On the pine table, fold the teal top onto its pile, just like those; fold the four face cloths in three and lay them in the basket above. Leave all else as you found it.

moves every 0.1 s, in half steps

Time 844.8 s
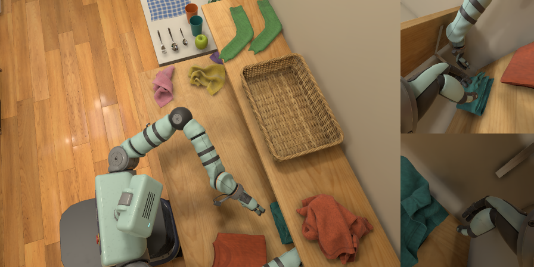C568 R608802256521598505595478524020t513523604i518555605m503556605e509768218 L545798285540588475425547546022t513478605i518443605m504443605e471751367

R510480507505500485500e501500512
R503488503502500490500
R497492503
hold
hold
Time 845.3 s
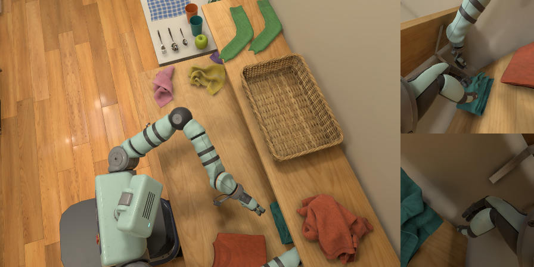C568 R611799257528596507593471524020t513523604i518556605m503556605e508767218 L545798285540588475425547546022t513478605i518443605m504443605e471751367

B500501501
B500510505
B500523513
B499533518
B499532518
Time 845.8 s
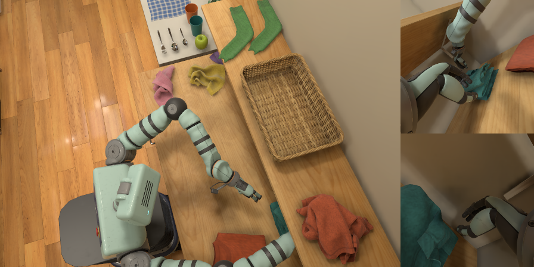C568 R609799277528596508592471527020t513523604i518556605m503556605e508767231 L541799302541588477423547543022t513478605i518443605m504443605e465751379

B500521512
hold
hold
hold
hold
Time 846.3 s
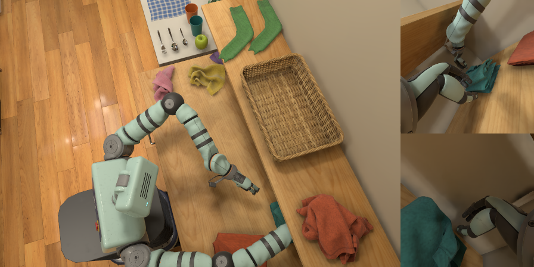C568 R608800281528596509591471528020t513523604i518556605m504556605e508767238 L541799306541588478422547542022t513478605i518443605m504443605e462751385

hold
hold
hold
hold
hold
